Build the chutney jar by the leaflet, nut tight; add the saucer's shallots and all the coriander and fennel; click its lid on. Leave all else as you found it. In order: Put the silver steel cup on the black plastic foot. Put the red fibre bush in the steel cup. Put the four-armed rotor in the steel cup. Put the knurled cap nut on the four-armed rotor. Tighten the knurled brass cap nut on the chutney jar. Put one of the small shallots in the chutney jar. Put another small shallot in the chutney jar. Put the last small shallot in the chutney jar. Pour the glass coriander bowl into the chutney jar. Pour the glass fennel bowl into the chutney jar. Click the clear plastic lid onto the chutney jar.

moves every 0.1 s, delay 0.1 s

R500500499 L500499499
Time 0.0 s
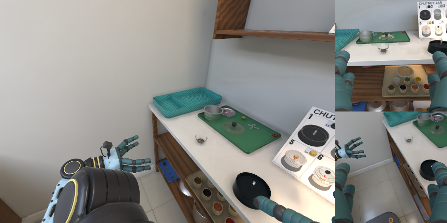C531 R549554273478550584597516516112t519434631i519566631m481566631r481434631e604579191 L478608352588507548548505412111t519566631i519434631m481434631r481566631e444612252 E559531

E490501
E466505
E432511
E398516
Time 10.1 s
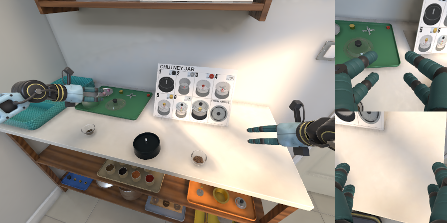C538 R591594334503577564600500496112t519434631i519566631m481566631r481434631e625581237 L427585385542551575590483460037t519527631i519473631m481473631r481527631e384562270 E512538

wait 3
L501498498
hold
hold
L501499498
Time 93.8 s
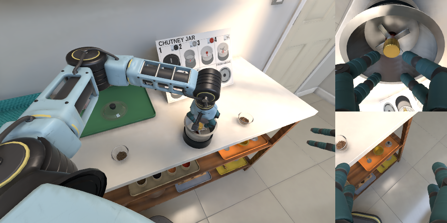C548 R622590299525577559592500462112t519434631i519566631m481566631r481434631e621577196 L538614340514595527412500547029t519523631i519477631m481477631r481523631e454555334 E532548

Lt500495500i500505500m500505500r500496501
hold
Li500505500r500496500
Lt500499500i500502500m500501500r500499500
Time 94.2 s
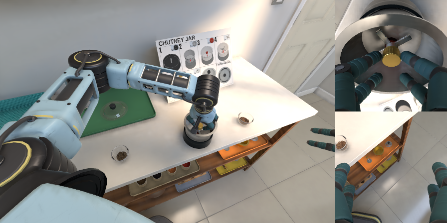C548 R622590299525577559592500462112t519434631i519566631m481566631r481434631e621577196 L538618339514595527412500547023t519520631i519480631m481480631r481520631e454556334 E532548

Lt500494498i500510497m500509497r500490497
Lt500491497i500514495m500513495r500487495
L500500499500502500500t500494498i500510496m500508497r500491497
L500499499500508500500t500493498i500510497m500504499
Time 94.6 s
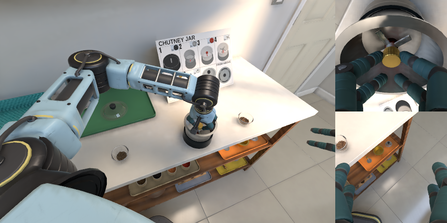C548 R622590299525577559592500462112t519434631i519566631m481566631r481434631e621577196 L538618339514595527412500547019t519518631i519483631m481490628r481511628e454556334 E532548

L501499498500515500500i500509497
L501499498500522500500t500494498
L502500497500528500500m500499500r500501500
L503500496500542500500i500508498m500499501r500501501e486499499
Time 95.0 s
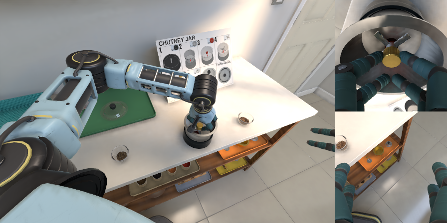C548 R622590299525577559592500462112t519434631i519566631m481566631r481434631e621577196 L538618339518595525420500560019t519518631i519483631m481491628r481509628e453556334 E532548

L503500494500557500500i500509497e484497499
Re500500501 L503499492500570500500t499493498i500510497m500501500r500498500
L502499491501576500500t499491498i500511496m500503499r500497499
L501499491501579499500t500491497i500512496m500504498r500496498
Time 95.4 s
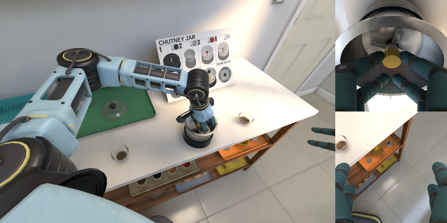C548 R622589299525577559592500462112t519434631i519566631m481566631r481434631e621577196 L540618336529596507476500597018t519518631i519483631m481491628r481508628e448555333 E532548

L499500491500580499500
L497499491500580499500t500492498i500510497m500501500r500499500
L496500491500580499500t500493498i500509496m500499500r500501500
L494499492500581499500t500494498i500509497m500498501r500502501
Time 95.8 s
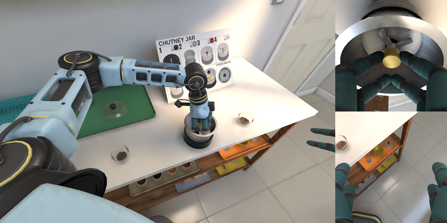C548 R622590299525577559592500462112t519434631i519566631m481566631r481434631e621577196 L539618334526595486547500588018t519518631i519483631m481493628r481507627e448557333 E532548

L493500492500581500500i500508497r500502501
L492500494500581500500i500507498m500498501r500502501
L491500496500581500500i500508497m500499500r500501500
L490500498500581500500t499493498i500509497m500501500r500499500
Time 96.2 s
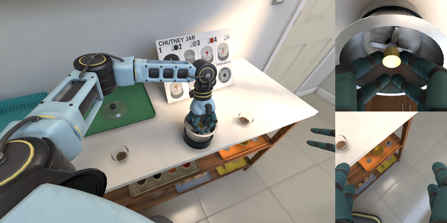C548 R622590299525577559592500461112t519434631i519566631m481566631r481434631e621577196 L537618332507595470597500523018t519518631i519483631m481491628r481509628e456558333 E532548

L490500500500581501500i500510496r500499499
L490500502500581501500t499492498i500511496m500502499r500498499
L491499504501580501500
L492499506501580501500t500493498i500510497
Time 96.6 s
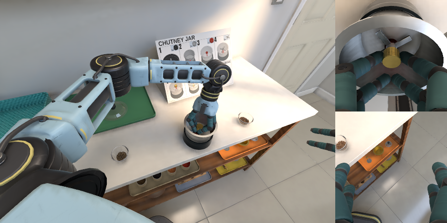C548 R622590299525577559592500461112t519434631i519566631m481566631r481434631e620577196 L534618332483595475581499442018t519518631i519483631m481492628r481508628e466558333 E532548

L493499507501581501500
L495500508501581501500i500509497m500499500r500501500
L497500509501581501500e504487500
L499499509501580501500t500494498r500501501
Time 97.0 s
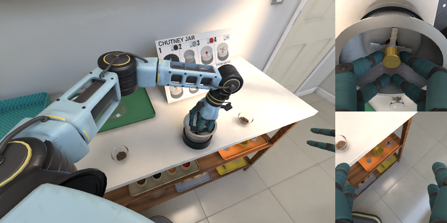C548 R622590299525577559592500462112t519434631i519566631m481566631r481434631e620577196 L532618335470595500499500400018t519518631i519483631m481492628r481508627e472556332 E532548

L501499509501579501500
L503499508500574501500t500493498i500510497
L504499506500565501500m500501500r500499500
L503500504500550500500
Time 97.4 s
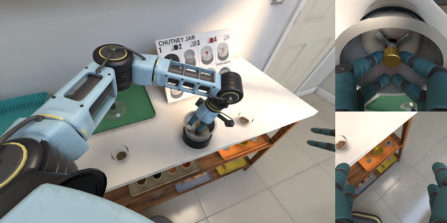C548 R622590299525577559592500462112t519434631i519566631m481566631r481434631e621577197 L533618339479595522428500431018t519518631i519483631m481491628r481509628e469552333 E532548

L502500502500535500500
L501500501500524500500
L501499501500518500500t500494498i500508497m500498501r500501500
L501500501500516500500r500502500
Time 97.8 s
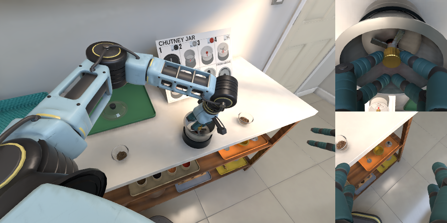C548 R622590299525577559592500462112t519434631i519566631m481566631r481434631e621577197 L534618339487595528409500458018t519518631i519483631m481492628r481508628e466551333 E532548

L501500501500515500500i500507498
L501500500500511500500
Li500508497
Lt499493498i500509496m500501499r500498499
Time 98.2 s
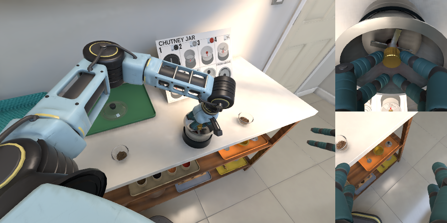C548 R622590299525577559592500462112t519434631i519566631m481566631r481434631e621577197 L535618340491595530405500470018t519518631i519483631m481490628r481510628e465551333 E532548

Lt499492498i500510496m500502499
hold
Lr500498499
Lt500494498i500508498r500499500
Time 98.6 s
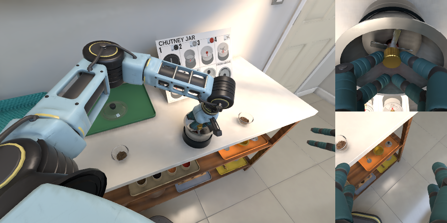C548 R622590299525577559592500462112t519434631i519566631m481566631r481434631e621577197 L535618339491595530404500471019t518519631i519483631m481492628r481508627e465551333 E532548

L499499500t500498499i500503499
Lt500501500i500499500m500498500r500502500
Lt500503500i500497500m500496501r500504501
Lt500504500i500495500m500494501r500506501
hold
Lm500496500r500505500
Lm500493501r500507501
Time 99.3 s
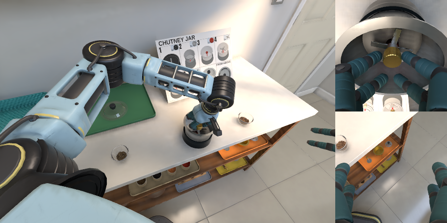C548 R622590299525577559592500462112t519434631i519566631m481566631r481434631e621577196 L535618340491595530404500471027t518523631i519479631m481487628r481512628e465551333 E532548

Li500499500m500493502r500507502
L498496499500496500500m500493502r500507502
L498492499500490500500m500495502r500505502
L496489498500475500500
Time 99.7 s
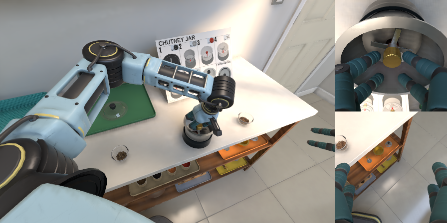C548 R622590299525577559592500462112t519434631i519566631m481566631r481434631e621577196 L535618340491595529404500471029t518523631i519478631m481481630r481519630e465551333 E532548

L495490497500460499500r500502501
L494491496500444500500m500499500
L494492494500434500500m500499500
L494494492500427500500
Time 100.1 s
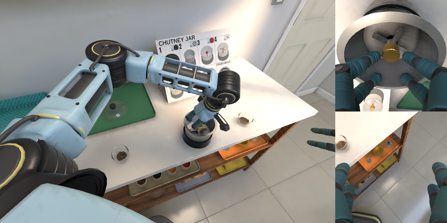C548 R622590299525577559592500462112t519434631i519566631m481566631r481434631e621577197 L533615339480595523425500433029t518523631i519477631m481478631r481522631e469551333 E532548

L495496491500425500500
L497498491500424500500
L498499491500424500500
L500499491500424500500
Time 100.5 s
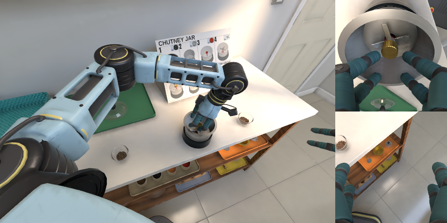C548 R622590299525577559592500462112t519434631i519566631m481566631r481434631e621577196 L532613336470595505485500401029t518523631i519477631m481477631r481523631e472553332 E532548

L502500491500423500500e493505502
L503500493500423500500
L505500494500423500500
L506499495499423500500
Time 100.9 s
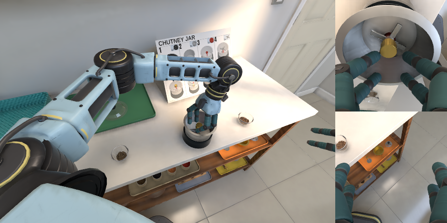C548 R622590299525577559592500462112t519434631i519566631m481566631r481434631e621577196 L533613333478595479569500427029t518523631i519477631m481477631r481523631e468555333 E532548

L507499497499423499500
L507499498499423499500
L507499500499423499500
L507499502499423499500
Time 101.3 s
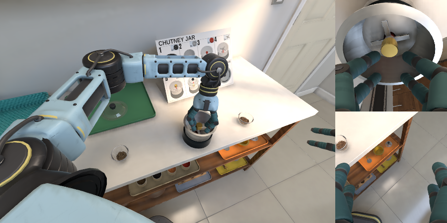C548 R622590299525577559592500462112t519434631i519566631m481566631r481434631e621577196 L536613331500595470600500500029t518523631i519477631m481477631r481523631e459556334 E532548

L507499503499424499500
L506499504499424499500e473493499
L505499505499424499500e477491498
L503498506499423499500e482491499
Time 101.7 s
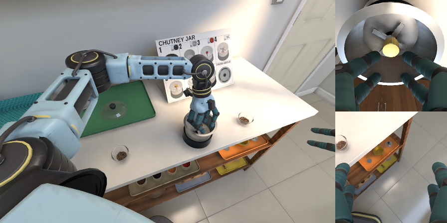C548 R622590299525577559592500462112t519434631i519566631m481566631r481434631e621577196 L539613333522595480569499572029t518523631i519477631m481477631r481523631e450555333 E532548

L502499507499423499500e488493499
L500499507499423499500e495494500
L499499507499424499500e503495501
L498499507500425498500e511493501
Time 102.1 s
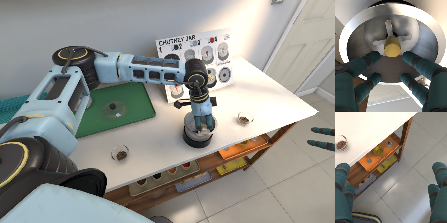C548 R622590299525577559592500462112t519434631i519566631m481566631r481434631e621577196 L540614335530595499505499600029t518523631i519477631m481477631r481523631e447554333 E532548

L497499506500428498500
L496499505500442499500
L496499503500457499500
L497499502500471499500
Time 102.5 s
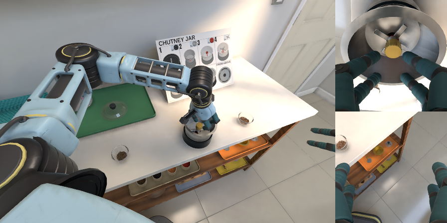C548 R622590299525577559592500462112t519434631i519566631m481566631r481434631e621577197 L539613338522595521431500572029t518523631i519477631m481477631r481523631e451552334 E532548

L497499501500479500500
L497499501500483500500
L498499500500485500500
L498500500500489500500
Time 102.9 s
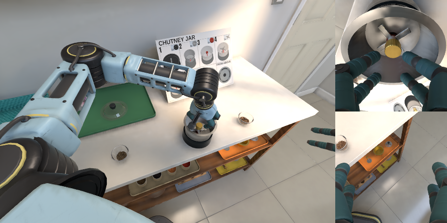C548 R622590299525577559592500462112t519434631i519566631m481566631r481434631e621577197 L538613339517595526416500554029t518523631i519477631m481477631r481523631e453552334 E532548

hold
hold
hold
L499499499
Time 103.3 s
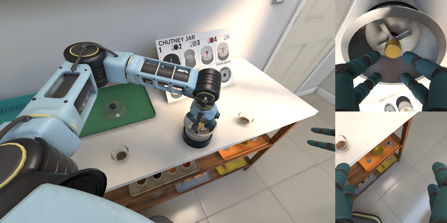C548 R622590299525577559592500462112t519434631i519566631m481566631r481434631e621577197 L538613339515595527412500547029t518523631i519477631m481477631r481523631e454552334 E532548

hold
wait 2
L498508500
L497515500
L497516500
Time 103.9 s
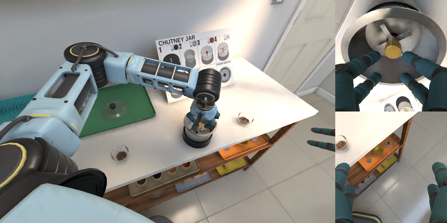C548 R622590299525577559592500462112t519434631i519566631m481566631r481434631e621577197 L538615339514595527412500547029t518523631i519477631m481477631r481523631e454552334 E532548

Lt500495500i500505500m500505500r500495500
hold
Li500505500m500505500r500495500
Li500503499m500502499r500497499
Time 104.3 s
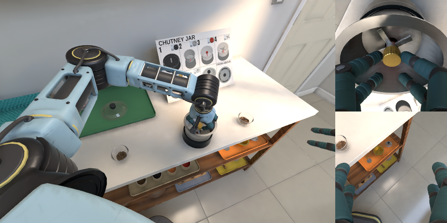C548 R622590299525577559592500462112t519434631i519566631m481566631r481434631e621577197 L537618339515595527412500547021t518519631i519482631m481482631r481518631e454554334 E532548

Lt500493497i500511496m500510496r500489496
Lt500488495i500519492m500518492r500482492
L499500500500501500500t500486495i500520491m500519492r500481492
L500499499500508500500t500486495i500521491m500514494r500486494
L500499498500515500500i500520492m500508497r500492497
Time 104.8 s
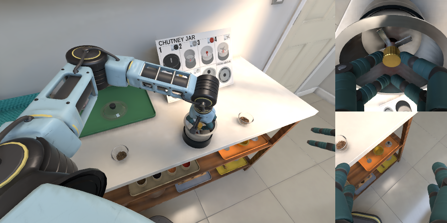C548 R622590299525577559592500462112t519434631i519566631m481566631r481434631e621577196 L537618339515595527412500547018t518518630i519483630m481493626r481506626e454554334 E532548

L501499498500522500500t500488496i500519493m500507498r500493498
L502499497500528500500t500489496i500518493m500506498r500495498
L503499496500542500500t500490497i500516494m500505498r500496498e487498500
L503500494500557500500i500515494m500503498r500497498e484498499
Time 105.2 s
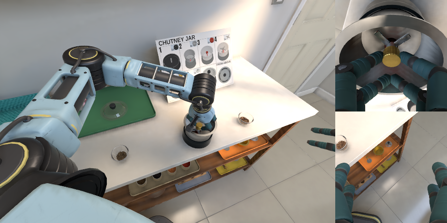C548 R622590299525577559592500462112t519434631i519566631m481566631r481434631e621577196 L538618339520595523425500567018t519518630i519483631m481493627r481506627e451554333 E532548

L503500492501570500500t500491498i500513495m500502499r500498499
L502500491501576500500t500492498i500512496m500501500r500499500
L500499491501579499500i500511496m500501500
L499500491500580499500i500510497m500500501r500501500
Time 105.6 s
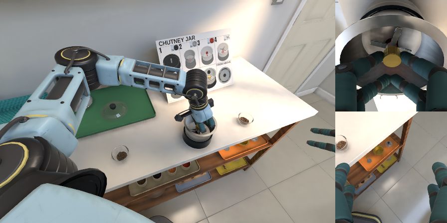C548 R622590299525577559592500462112t519434631i519566631m481566631r481434631e621577196 L539618337529595507476500597018t519518631i519484630m481493627r481506627e447554333 E532548

L497500491500580499500t500493498i500509497m500499500
L496500491500581499500i500508497r500502500
L494500492500581499500t500494498i500507497m500498500
L493500493500581500500i500507498r500502501
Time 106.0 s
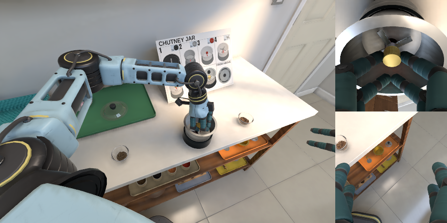C548 R622590299525577559592500462112t519434631i519566631m481566631r481434631e621577196 L539618334525595483556500583018t519518631i519483631m481492628r481508628e449556333 E532548

L492500494500581500500i500509497m500499500r500500501
L491500495500581500500t500493497i500511496m500502499r500498499e537500499
L490500497500581500500t500492498i500512496m500503499r500496499e536498498
L490500499500581501500e537494497
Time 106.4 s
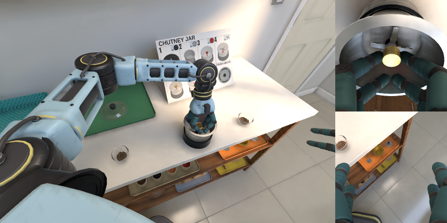C548 R622590299525577559592500461112t519434631i519566631m481566631r481434631e621577196 L535619332501595469600500501018t519518630i519483631m481491628r481508628e461558333 E532548

L491500502500580501500i500513495m500503499r500497498
L492500504501580501500r500498499
L493500506501581501500i500511496m500501500r500500499
L494500507501581501500t499494498i501510497m500499501r500501501
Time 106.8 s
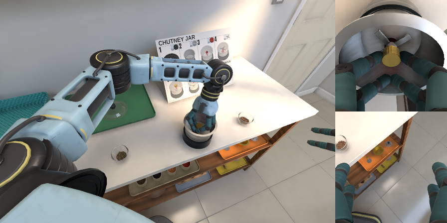C548 R622589299525577559592500462112t519434631i519566631m481566631r481434631e621577196 L533618333480595477575499434018t519517631i519483631m481493627r481506627e468556333 E532548

L495500508501581501500t499495498r500502501
L497500508501581501500i501509498m500498501
L499500508501581501500i501509497r500502500
L501499508501580501500t500496499i501509497r500501500
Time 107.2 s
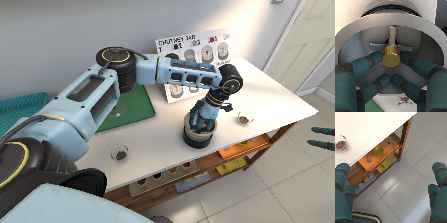C548 R622589299525577559592500462112t519434631i519566631m481566631r481434631e620577197 L531618336470595500500500400019t518517630i519482631m481492628r481508628e472554332 E532548

L502499507501574501500t500496499i501510497
L503499506501566501500t500495498i501512496m500502499r500498499
L502500504501550500500t500494498i501513496
L502500503501535500500i501512496
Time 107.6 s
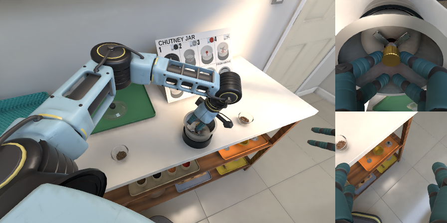C548 R622589299525577559592500462112t519434631i519566631m481566631r481434631e621577197 L533618339480595524423500436019t519517630i519482631m481491628r481508628e468551333 E532548

L501500502500524500500t500493498i501513495m500502499r500498499e493495501
L500500501500518500500i501513495
L500500501500516500500
L500500501500515500500
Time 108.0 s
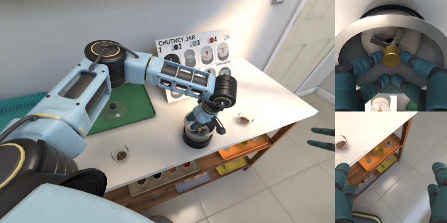C548 R622590299525577559592500462112t519434631i519566631m481566631r481434631e621577197 L534618339488595528408500460018t519518630i519483631m481492628r481507627e465550333 E532548

L500499501500511500500
hold
hold
L499500500
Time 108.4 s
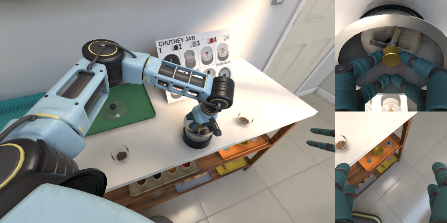C548 R622590299525577559592500462112t519434631i519566631m481566631r481434631e621577197 L534618340491595529404500471018t519518630i519483631m481492627r481507627e465550333 E532548

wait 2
Rt500498499i500502499m500502499r500498499
Rt500491496i500509496m500509496r500491496
Rt500481489i500519489m500519489r500481489
Rt500476484i500525484m500525484r500475484
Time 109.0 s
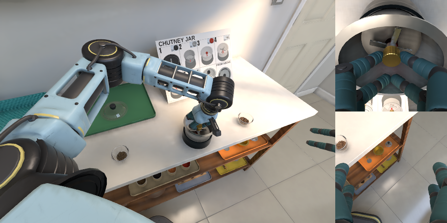C548 R622590299525577559592500462112t519429629i519570629m481570629r481430629e621577196 L534619340491595529404500471018t519518630i519483631m481492627r481507627e465550333 E532548

Rt500480486i500521485m500521485r500479485
hold
Li501512496r500499500
Rt500499499
